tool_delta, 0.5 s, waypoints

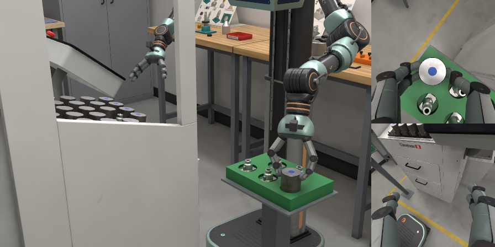R -169 528 2007, -26 57 -78, -91 12 39, 126, tips 0 -75 146, 12 74 147, -12 74 147. L 252 563 1149, -14 92 -38, -93 0 36, 42, tips 0 30 145, 12 -30 146, -12 -30 146. Base. Camera 620, -1 35 94, 100 3 0

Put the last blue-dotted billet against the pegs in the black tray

R499500499500500500500 L522500451500501500485t500468487i500525492m500525492 B500500500
